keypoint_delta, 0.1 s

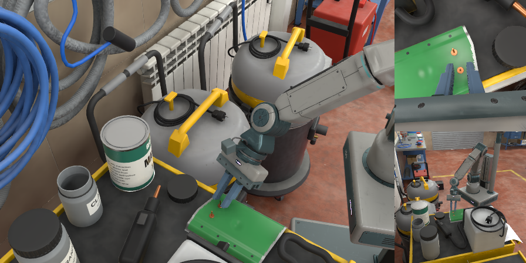R 59 788 561, -46 81 -36, -62 0 79, 20. Camera 1760, 0 71 71, 100 0 0

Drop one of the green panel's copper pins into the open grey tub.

R501500500488500515512500484
